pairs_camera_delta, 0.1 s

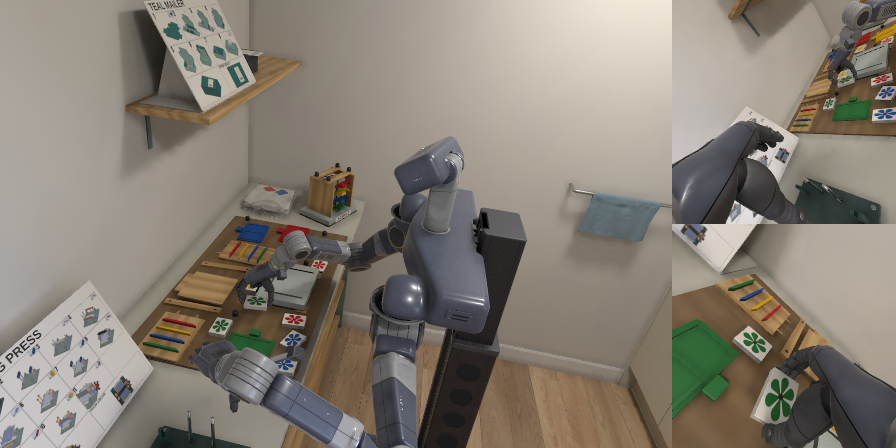R -246 236 1487, -10 87 48, -99 -12 2, 65, tips 15 6 124, 24 86 125, 6 87 125, -10 42 56, -22 42 51. L -224 309 951, -23 73 65, 51 66 -56, 96, tips 15 12 123, 21 -106 124, 4 -106 125, -13 -107 122, -28 -104 102. Base. Camera 1024, 9 -87 -48

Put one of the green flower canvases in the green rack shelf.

R: position x=+4 y=+5 z=-24 rotation rx=+1.3 ry=-11.6 rz=-6.5 grip=-15 thumb thumb_x=+1 thumb_y=+14 thumb_z=+0 index index_x=-1 index_y=-8 index_z=+0 middle middle_x=+0 middle_y=-7 middle_z=-1 ring ring_x=+0 ring_y=+2 ring_z=-1 little little_x=+0 little_y=+0 little_z=+0 | L: position x=+0 y=+0 z=+0 rotation rx=-0.1 ry=+0.0 rz=+0.0
